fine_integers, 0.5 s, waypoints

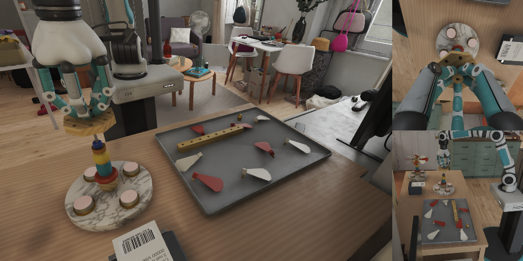R 562 -234 243, 0 0 -100, 61 -79 0, 16, tips 0 -16 146, 15 -5 146, 9 13 146, -10 13 146, -15 -5 146. Base. Camera 959 -258 431, -68 47 -56, 55 83 3
56245,-23357,24333,29710,10098,-35,1640,0,-1586,14556,1454,-493,14574,936,1321,14594,-959,1349,14588,-1489,-495,14574,0,0,0

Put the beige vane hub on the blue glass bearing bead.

56219,-23346,23051,29723,10099,-56,163,0,-597,13987,260,-23,13881,127,125,13794,-257,148,13870,-214,-25,13861,1,21,2
